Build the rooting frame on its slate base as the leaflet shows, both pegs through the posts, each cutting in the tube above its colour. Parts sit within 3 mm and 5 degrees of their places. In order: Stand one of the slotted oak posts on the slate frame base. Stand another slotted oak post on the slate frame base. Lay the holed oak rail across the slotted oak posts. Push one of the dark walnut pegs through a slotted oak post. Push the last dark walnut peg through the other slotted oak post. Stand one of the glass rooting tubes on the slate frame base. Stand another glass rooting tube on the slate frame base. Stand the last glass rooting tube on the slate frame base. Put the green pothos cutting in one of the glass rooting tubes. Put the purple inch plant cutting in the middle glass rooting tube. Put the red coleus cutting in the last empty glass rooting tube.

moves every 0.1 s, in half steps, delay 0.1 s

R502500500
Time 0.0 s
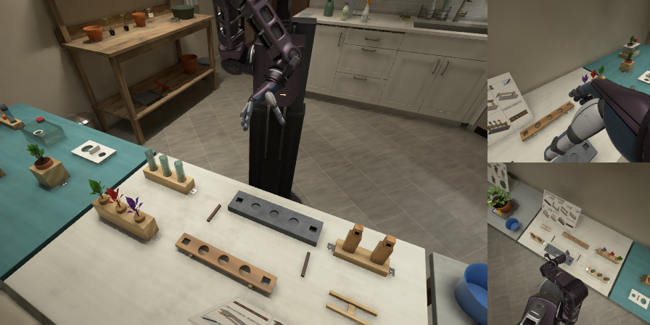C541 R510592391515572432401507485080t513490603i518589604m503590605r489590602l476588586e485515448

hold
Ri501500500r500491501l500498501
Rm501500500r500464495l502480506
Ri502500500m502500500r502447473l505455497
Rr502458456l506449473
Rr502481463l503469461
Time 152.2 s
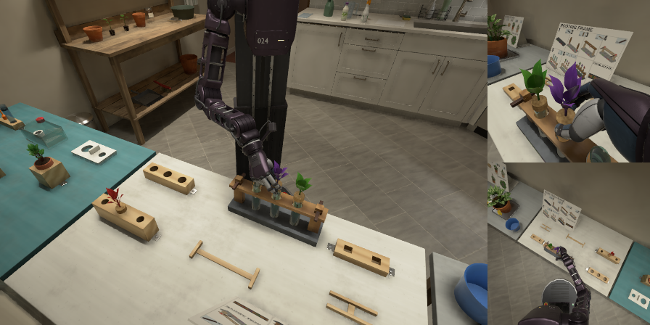C541 R521637380559580492489499401026t513520604i520558605m505560605r491536547l482535543e463610464

R504506502
R502508502
R502510500
R502510500
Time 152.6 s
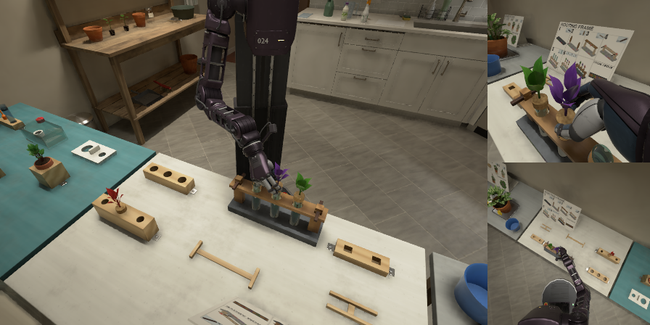C541 R522639380559580492489499401026t513520604i520558606m505560605r491536547l482535543e463610464

R502508500
R502508502
R502510502
R502510502
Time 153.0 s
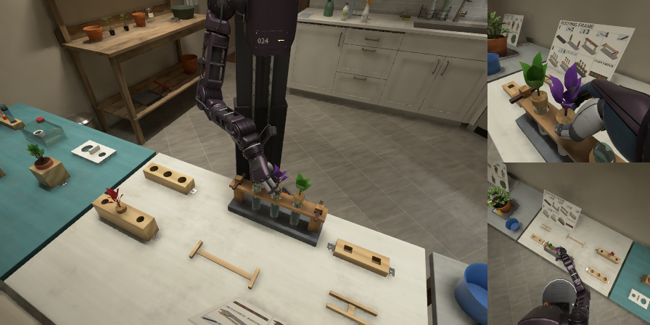C541 R522641380559580492489499401026t513520604i520558606m505560605r491536547l482535543e464610465

R504506500
hold
R502500500
hold
hold
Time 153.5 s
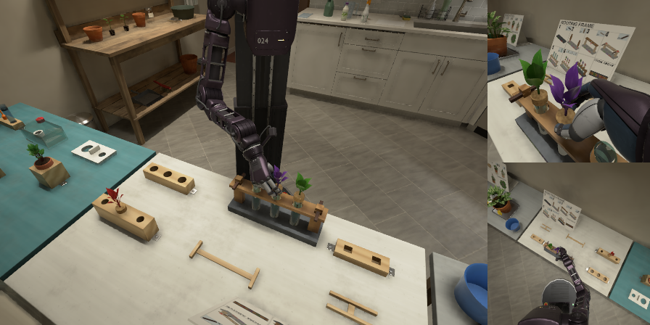C541 R522642380559580492489499401026t514520605i520558606m505560605r491536547l482535543e464610465

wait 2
Rt499508498i500496499
Rt499505499i500497499m500497499
Rt500501500i500499500m500499500
R502500502498500498500t500498500i500502500m500502500
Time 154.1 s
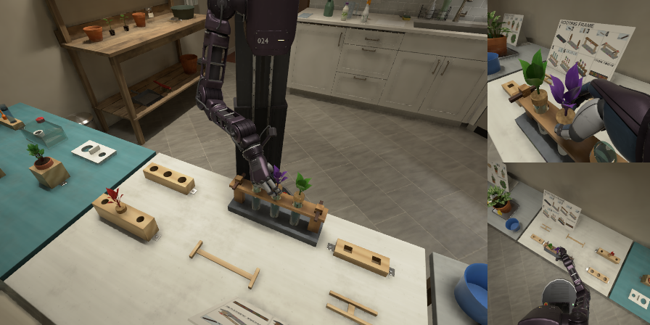C541 R522642380559580492489499401027t513519604i520558605m505560605r491536547l482535543e464610465

Rt500496500i500504500m500504500
Rt500492500i500510500m500508500r500499501l500500501
Rt500490500i500511500m500510500l501498502
Rm500507500r500500504l500498504
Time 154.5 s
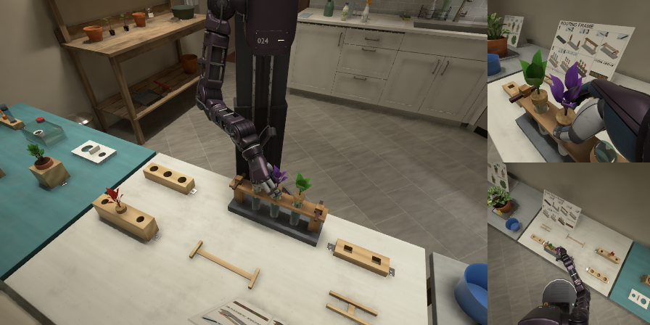C541 R522642380560580492489498401043t513512605i520567606m506568605r491535548l482534544e464610465

Rm500503500r500499503l500499503
Rr500499506l500500502
R496496500t499500500l501500501
R484488503r500500504l501500501
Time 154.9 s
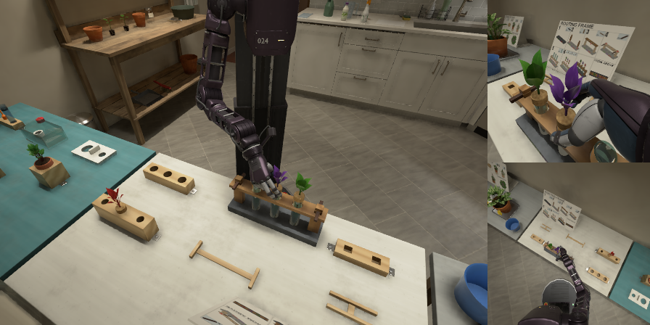C541 R522642380560579492489498401050t513508605i520571605m506571605r491534553l482533547e464610465

R464480505l500500501
R443472508r500500501l500500501
R423472508500504500500l500500501
R407484507500510500500l501500501
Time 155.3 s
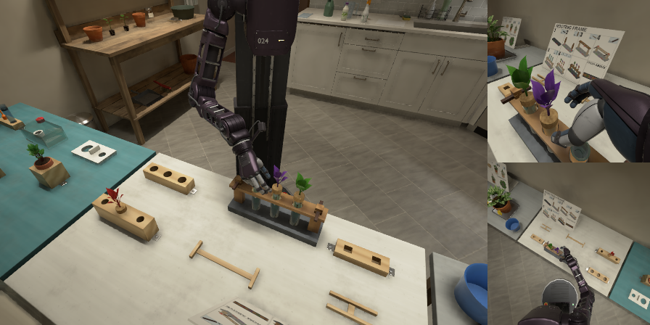C541 R512637381560580491488498401050t512508605i520571605m506571605r491534555l482533548e457609466

R399498507502514500500l501500501
R393506506500518500500l500500501
R393508510500520500500l500500501
R394508520500524500500
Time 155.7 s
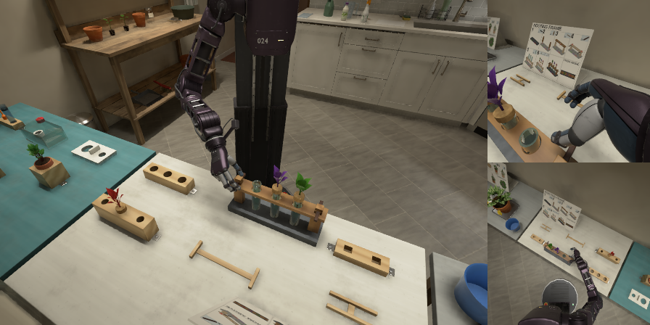C541 R489637382559579485477498403050t512508605i520571605m506571605r491534555l482533549e444605473

R395504530500528500500
R400502545500530500500
R406500555500532500500
R407500561500534502500
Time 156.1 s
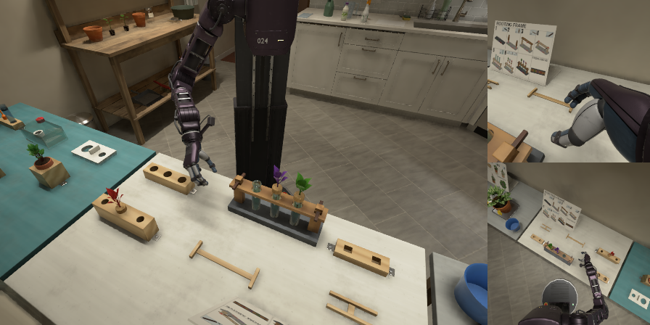C541 R466637389555579473457499410050t512508605i520571605m506571605r491534555l482533550e436602486

R411500564500536502500
R411500562502538500500
R410504554502538500500
R411508544500538500500
